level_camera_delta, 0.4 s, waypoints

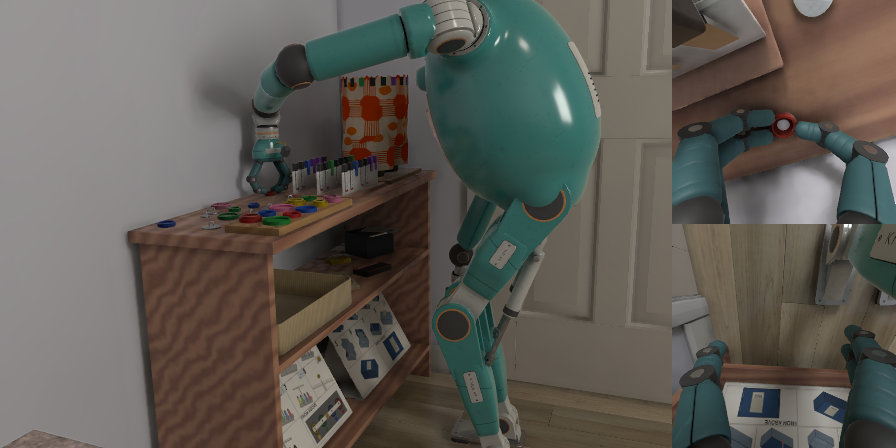R 353 730 1871, 0 100 -1, -30 -1 -95, 126, tips 0 -75 146, 12 74 147, -12 74 147. L -184 270 1719, -1 100 0, -75 -1 -66, 21, tips 0 20 129, 12 -17 130, -12 -18 130. Base. Camera 995, -1 20 98, 100 3 0

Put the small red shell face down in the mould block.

R500500500i500500500m500500500 L496477472500498500485t500497499i500503499m500504499 B500500500
